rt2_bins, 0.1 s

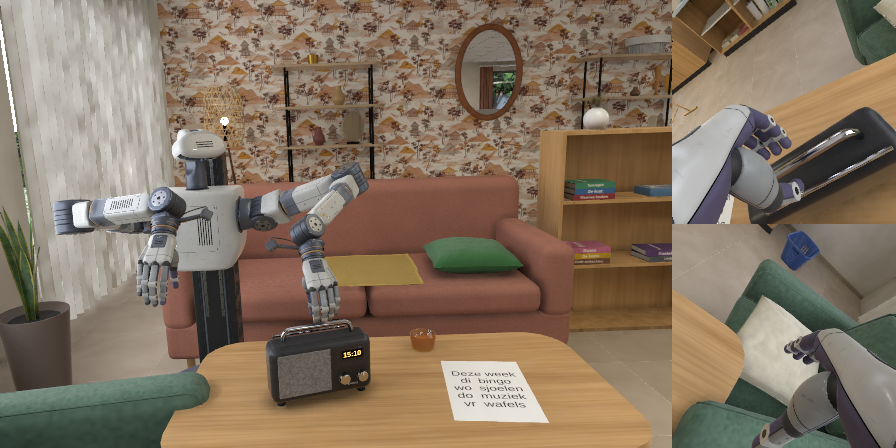R 622 62 300, 0 0 -100, 100 0 0, 96, tips 15 -12 123, 21 106 124, 4 106 125, -13 107 122, -28 104 102. L 578 408 211, 0 0 -100, -96 -29 0, 38, tips 15 -20 124, 21 -73 125, 4 -73 125, -12 -74 122, -27 -76 110. Base. Camera 1768 458 676, -98 1 -19, 1 100 -3

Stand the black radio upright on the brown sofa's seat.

0 128 128 128 128 128 128 0 128 128 128 128 128 128 128 128 128 128 128 128 128 128 128 128 128 121 128 128 128 153 128 128 128 128 128 128 128 128 128 128 128 128 128 128 128 128 128 128
